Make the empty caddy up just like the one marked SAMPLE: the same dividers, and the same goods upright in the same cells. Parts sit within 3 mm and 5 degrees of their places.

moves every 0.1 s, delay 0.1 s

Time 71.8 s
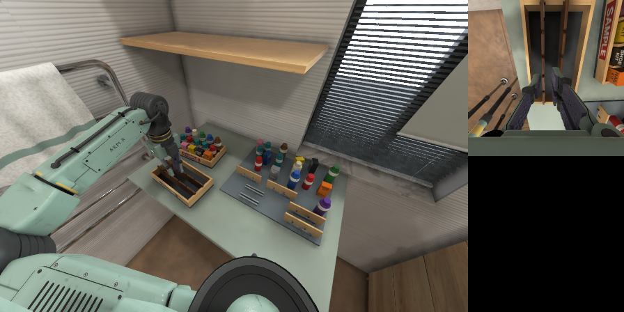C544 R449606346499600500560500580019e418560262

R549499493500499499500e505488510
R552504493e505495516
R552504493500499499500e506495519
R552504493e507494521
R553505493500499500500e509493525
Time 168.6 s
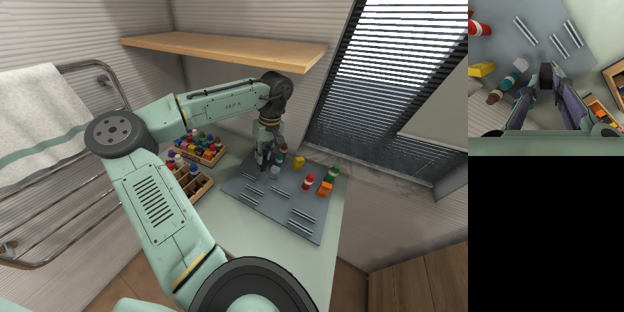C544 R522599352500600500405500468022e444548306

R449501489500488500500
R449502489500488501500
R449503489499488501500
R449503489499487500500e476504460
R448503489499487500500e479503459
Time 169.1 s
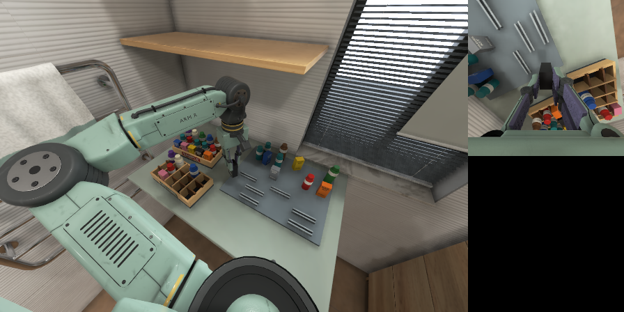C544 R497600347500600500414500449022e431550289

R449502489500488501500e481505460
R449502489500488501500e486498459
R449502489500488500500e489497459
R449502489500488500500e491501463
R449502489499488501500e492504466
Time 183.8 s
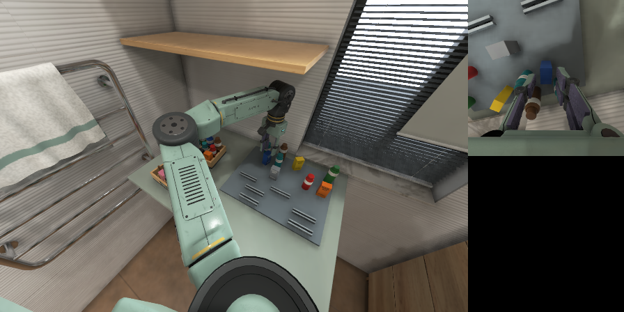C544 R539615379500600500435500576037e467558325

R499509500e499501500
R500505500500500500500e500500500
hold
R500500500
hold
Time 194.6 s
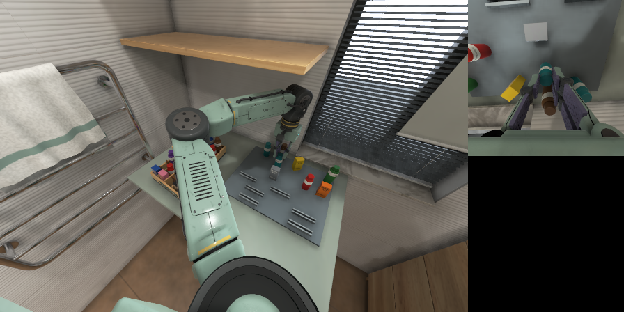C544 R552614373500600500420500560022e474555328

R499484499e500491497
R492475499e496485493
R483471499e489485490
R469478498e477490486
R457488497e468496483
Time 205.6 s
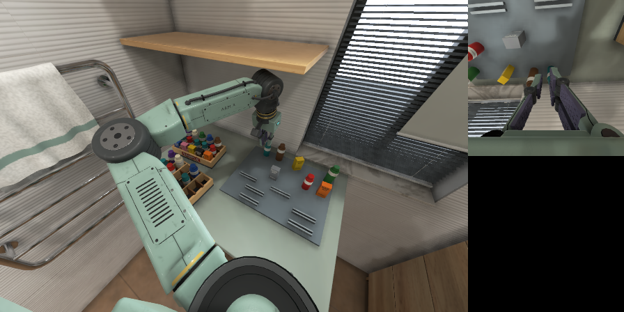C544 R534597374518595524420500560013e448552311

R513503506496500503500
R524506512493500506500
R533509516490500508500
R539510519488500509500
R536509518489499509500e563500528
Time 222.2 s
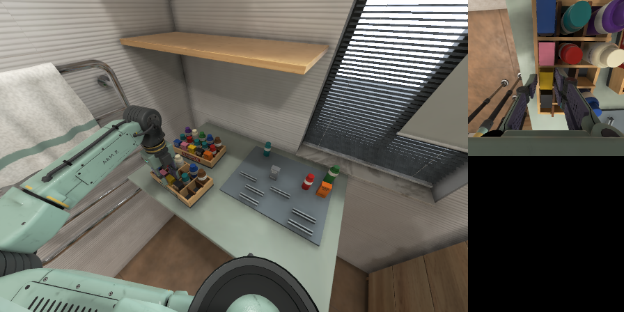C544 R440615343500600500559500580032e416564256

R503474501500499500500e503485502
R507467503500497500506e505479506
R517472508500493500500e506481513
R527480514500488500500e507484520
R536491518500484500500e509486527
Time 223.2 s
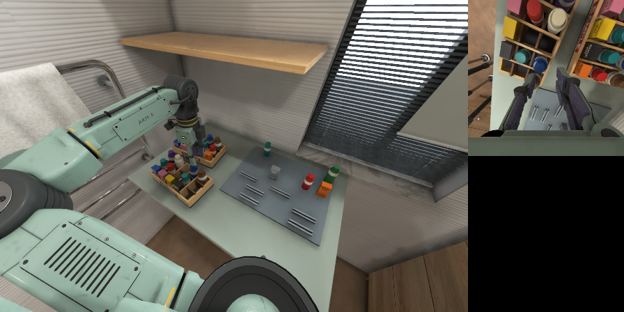C544 R470601357500600500518500598038e426549279

R541502521501481500500e519492532
R542502521501482500500e520492531
R542501520500482499500e520502534
R543502521500481499500e521509537
R542503521501481500500
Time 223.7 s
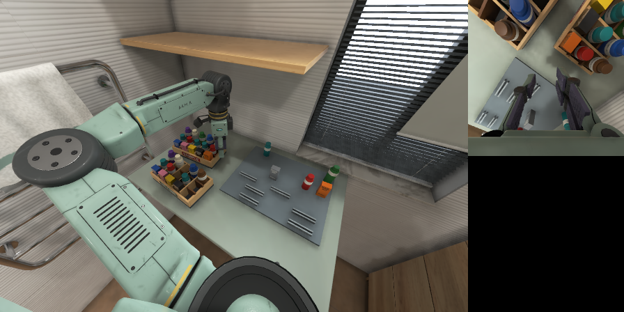C544 R492602369500600499483501599038e437548298

R542502520501481500500
R542501520501482500500
R543502521501481500500
R542502521501481500500e534496526
R543502521500481500500e536497525
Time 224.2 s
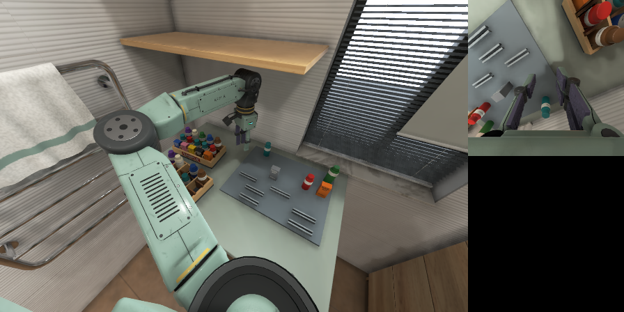C544 R516603380500600500449500586038e454547314

R542502520500482500500e536499523
R541502520501482499500e537500522
R539501520501483500500e536501518
R535500517501484500500e535502516
R527501512501488500500e526502511
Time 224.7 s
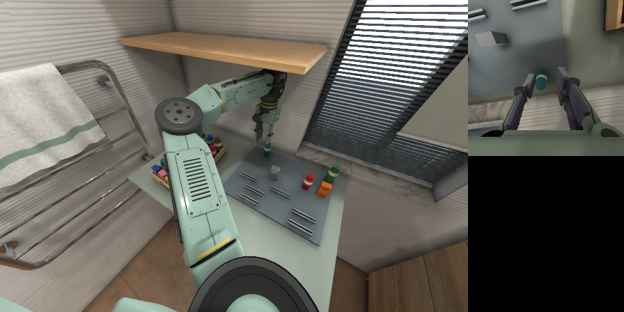C544 R537604390500600499424500565038e475548326

R517501508501493500500e516501506
R507500504501497499500
hold
hold
R500500500500500500500
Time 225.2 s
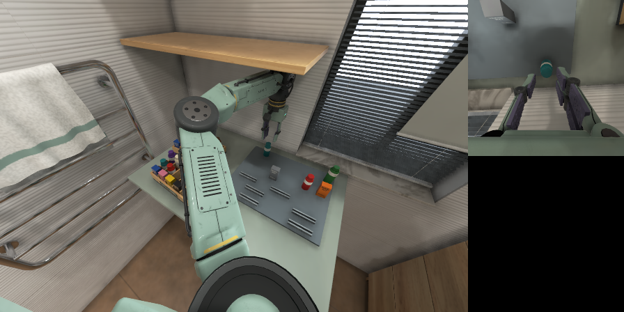C544 R542605392500600500420500560038e479548327

hold
R500501500
R500504501
R500508501
R500514500
R499518500
R499516500
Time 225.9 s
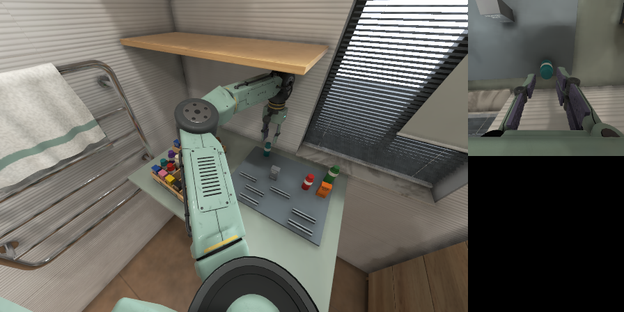C544 R542609393500600500420500560038e478551328

R500512500500500500478
R500507500
R500503500
hold
hold
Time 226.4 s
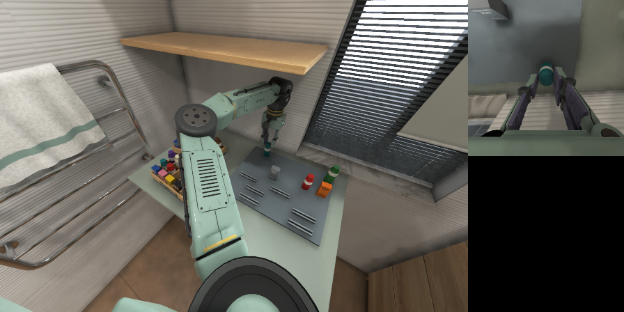C544 R542614393500600500420500560023e478553329

hold
hold
R500500500500500500493
R500500500500500500504
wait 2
R500493500e502493498
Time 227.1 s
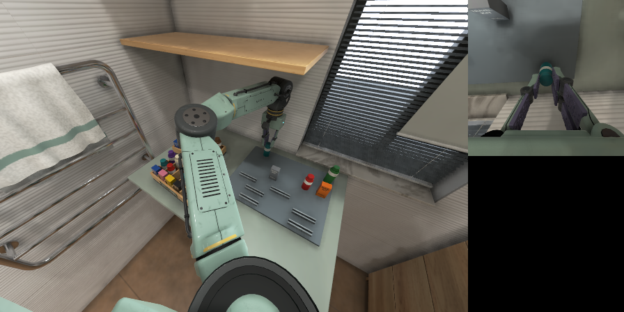C544 R542614393500600500420500560022e478553329

R499484500
R493474497
R483470493
R470478487
R459489481e460501483
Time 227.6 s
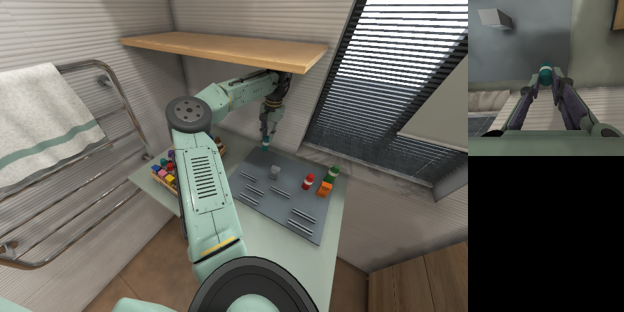C544 R537602391500600501420500560022e476548326

R453496479
R451499479
R449501477
R450501478e462498469
R451500478e466497467
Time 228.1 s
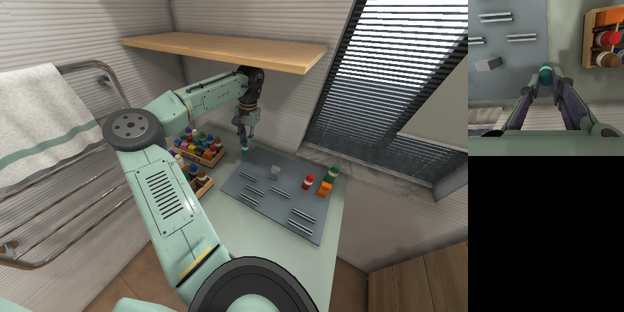C544 R511601379500600501420500560022e452548313

R451499478e468499466
R449498478e469501465
R451495478e473500465
R454487479e479497467
R457477481e484493468
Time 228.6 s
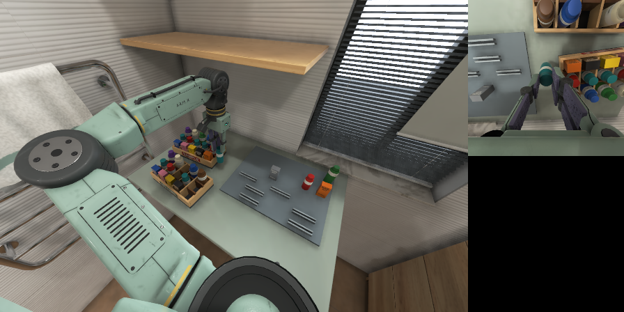C544 R481598366500600501420500560022e433547290

R458471482e488491470
R458472482e489492471
R455479480e489495470
R453489479e488500469
R455499481e488505471
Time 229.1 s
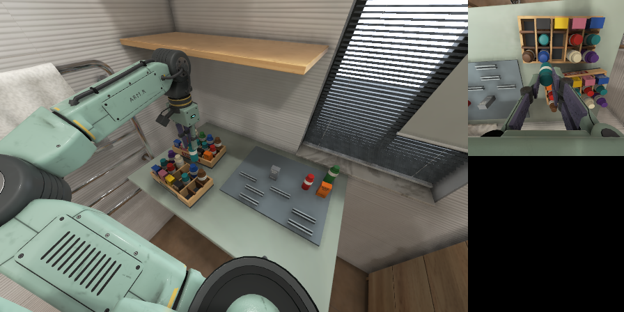C544 R457586356500600500420500560022e426545273

R462507484
R475520489
R488529495e495508489
R496528498e498502493
R499520499
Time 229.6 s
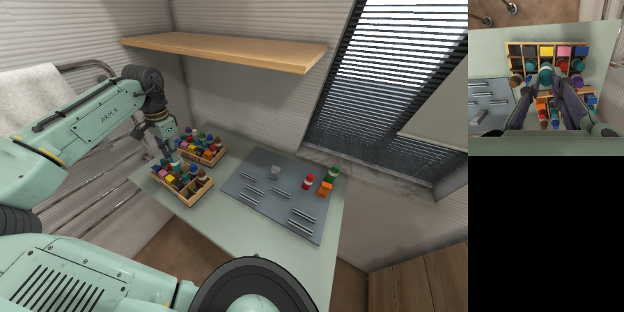C544 R445596351500600500420500560022e422549265

R500510500
hold
R500500500
R500500500
R500501500
R500507500
R500514500
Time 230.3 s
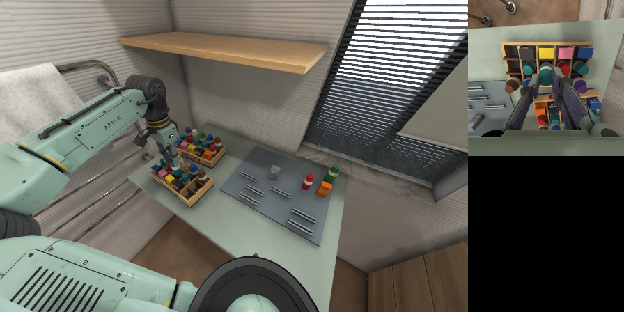C544 R445600351500600500420500560022e421551264

R500521501
R500525500
R500523500e497509498
R500517500e499503499
R500509500e499503500
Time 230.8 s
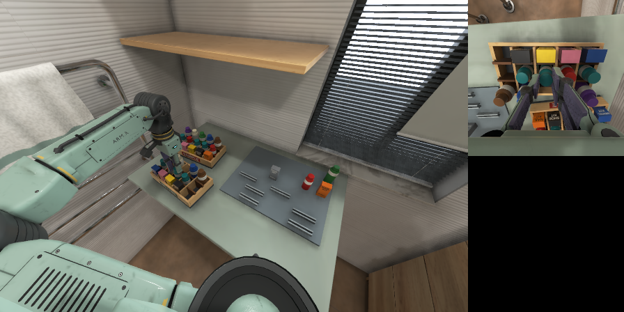C544 R445611351500600500420500560022e419556264

hold
hold
hold
R501500500500500500510
R500499500
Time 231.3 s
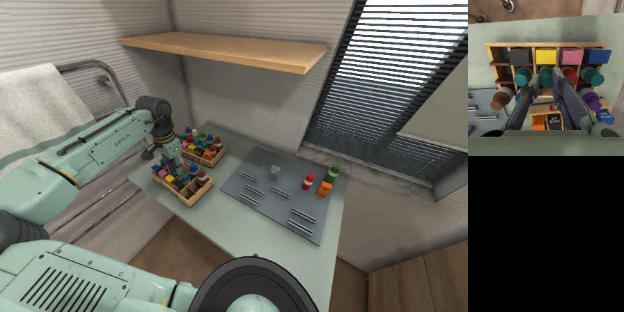C544 R445613351500600500420500560022e419556264

R500499500
hold
R500496500
R500489500
R502480499
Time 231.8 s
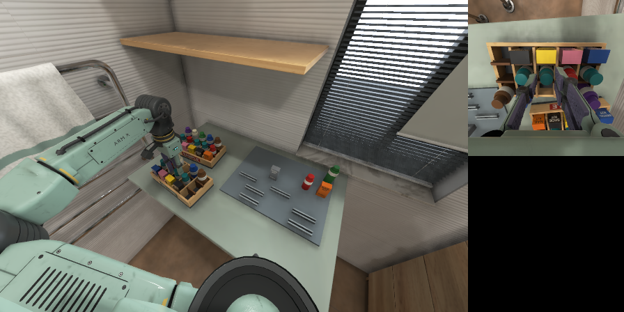C544 R445610351500600500420500560032e419556264

R506470499500502500500e505484501
R516469499500505500505
R530478497500509500500
R541490495500512500500e505493510
R549497495500514500500e506494514
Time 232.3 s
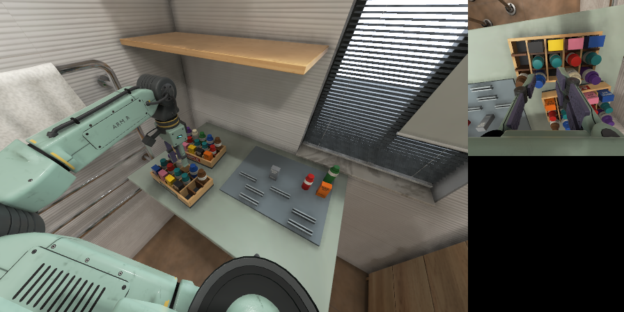C544 R457598349500600500428500569037e422549267

R553501495499516500500e507495519
R553503495499516500500e507498522
R554503494500516499500e508499523
R555503494500516499500e511499527
R553503494500516500500e513498529
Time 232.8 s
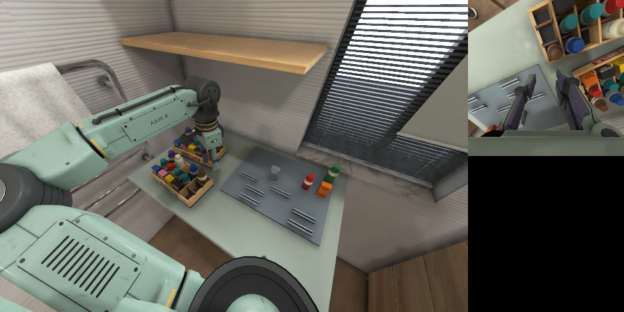C544 R486599346500600500451500587037e427547279

R554503495500517500500e516498532
R553503495500516499500e519497532
R553503494500516499500e521498533
R554503494500516499500e525498535
R554503495500516499500e528498535
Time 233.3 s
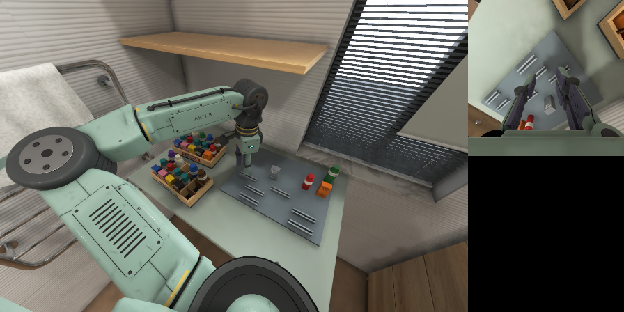C544 R516601343499600500480500598037e438545297

R553504494500516499500e530510539
R554503494500516500500e533517542
R553503495500515500500e538511538
R553503494500516499500e541503532
R553503494500516499500e542499527
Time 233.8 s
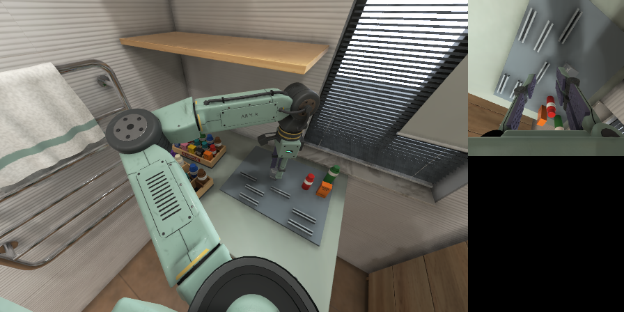C544 R545602340499600500510500599037e458549318

R554503495500516499500e546499525
R554503495500516500500
R554503494500516500500
R552503494500516499500e548503516
R548502495501514499500e543502511
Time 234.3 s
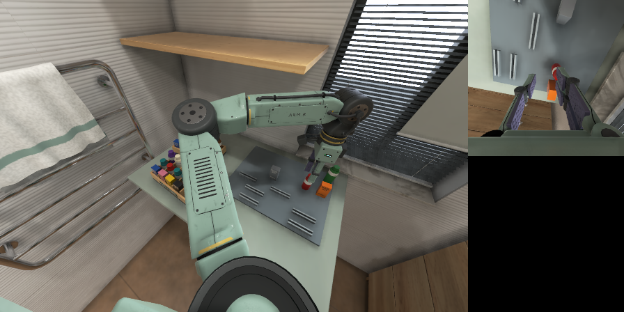C544 R574604336499600499540501592037e484550329

R540501496501512499500e537502508
R527501497500508499500e525503505
R513501499500504499500e511501502
R504500500
hold
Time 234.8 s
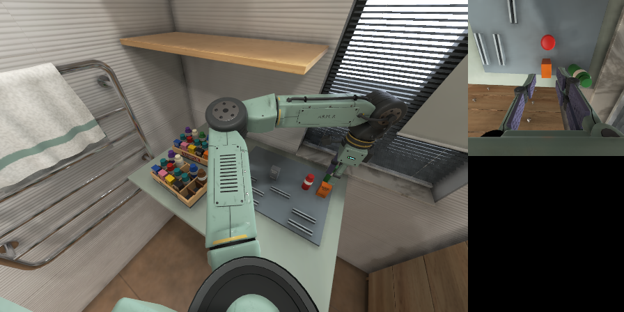C544 R587605335500600500551500586037e497551332

hold
R499506501
R499513501500499500500
R500521500
R500524500
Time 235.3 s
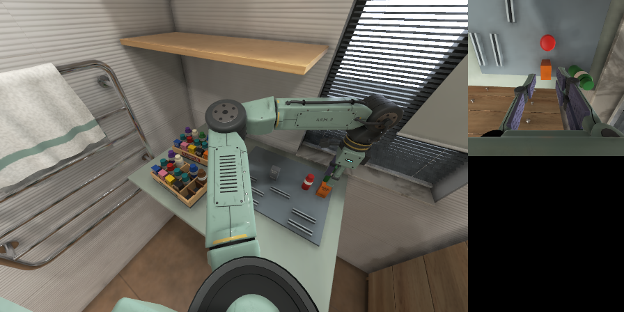C544 R586610335500600500550500586037e496554333

R500521500
R499516500500500500478e498505501
R500510500
R500504500
hold
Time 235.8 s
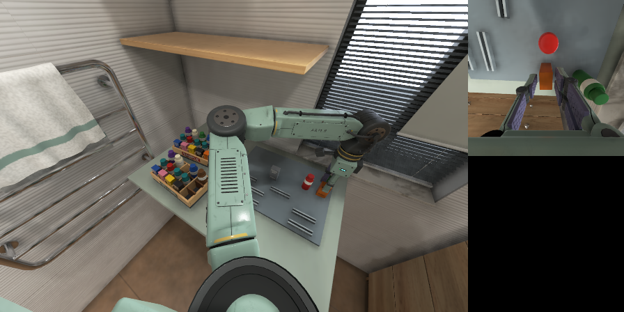C544 R586617335500600500551500586025e496557333

hold
hold
hold
hold
R500493500500500500504
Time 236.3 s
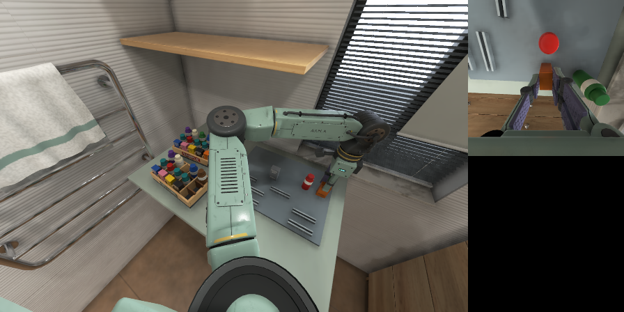C544 R586617335500600500551500586022e496557333

R499486500
R493480498
R484478495
R470482493500501500500e471489492
R459487492e459491489
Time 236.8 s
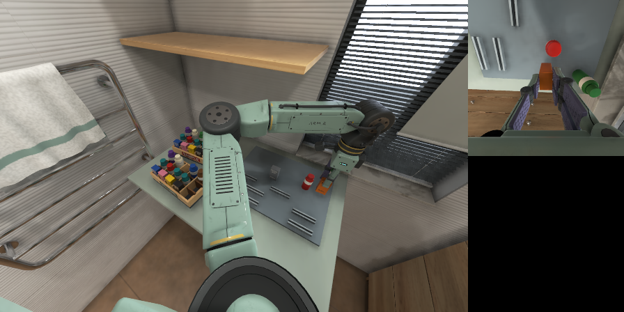C544 R579608333500600500551500586022e489552331

R452490493500501500500e453496486
R450491495499502500500e453501484
R449491496e452502481
R449492498499501501500e454502478
R447494498e454505475
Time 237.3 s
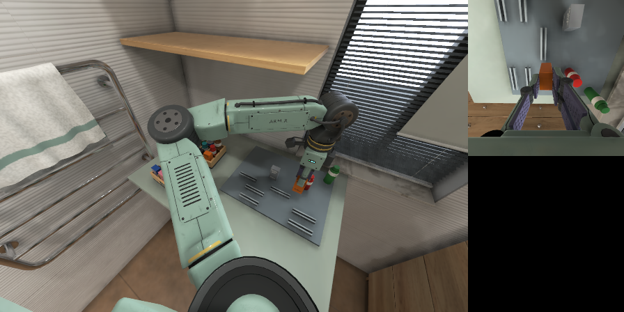C544 R555603331501600500553499585022e468552324

R448495498500501501500e456508473
R448495499500502501500e457509470
R448496499e459511468
R448497499499501501500e461502461
R447497499499501501500e463495455
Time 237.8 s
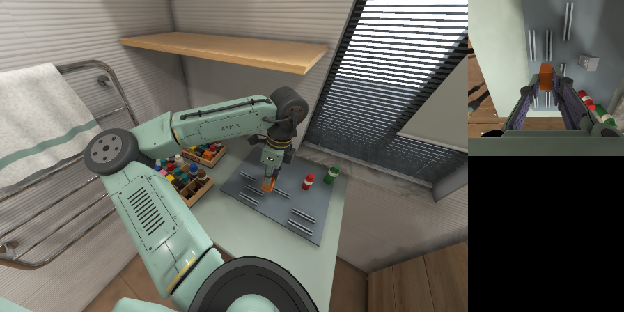C544 R527600330501600501555499584022e443556308

R448497499e468501457
R448497500500501501500e471500454
R448499500500502500500e476497452
R448499500e479499453
R447501499500501501500e483495452
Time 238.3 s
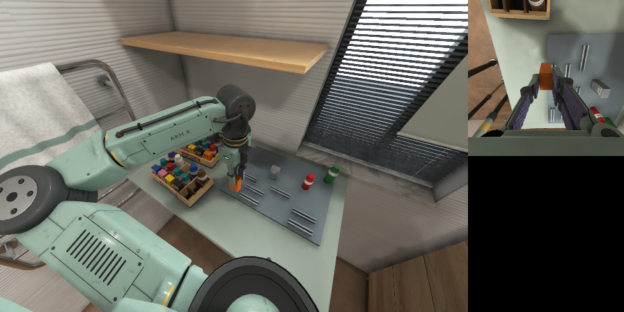C544 R499599330501600500557499582022e426556283

R448503499500501501500e487499456
R448503499500501501500e489505461
R449504500e493498462
R451506500500501500500e495498464
R456507499500502501500e496505473
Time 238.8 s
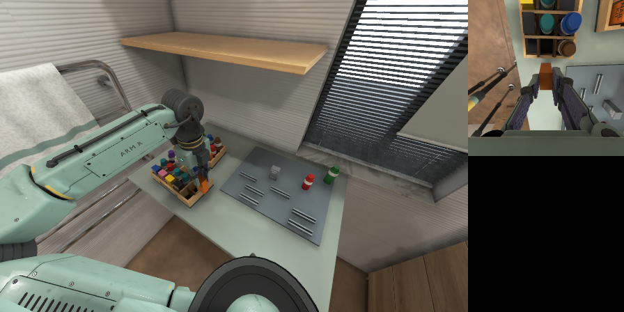C544 R470601330500600500558500581022e418556259

R468506500500501501500e497507483
R480504500
R491501500
R497500500
hold
